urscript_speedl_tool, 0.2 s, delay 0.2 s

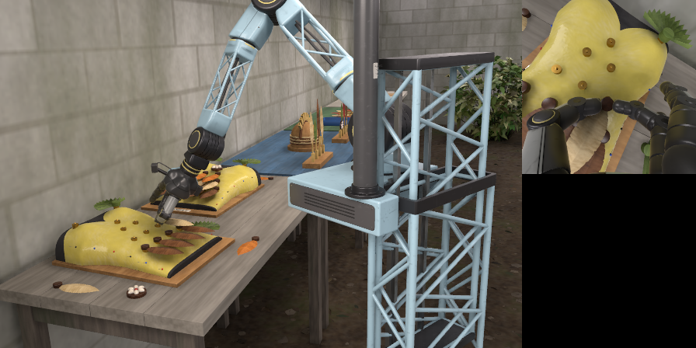R -333 499 1480, -59 80 10, -7 -18 98, 16, tips 0 -24 158, 30 94 176, 0 16 160, -30 98 175. Base. Camera 1399, -1 25 97, 100 4 0

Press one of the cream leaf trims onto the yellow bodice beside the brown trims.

speedl(in_tool([-0.010, -0.003, 0.020, 0.00, 0.00, 0.00]), a=5)
rq_move(253)
set_thumb([0.000, 0.000, 0.000])
set_index([0.000, 0.000, 0.000])
set_middle([0.000, 0.000, 0.000])
set_ring([0.000, 0.000, 0.000])
set_base([0.000, 0.000, 0.00])
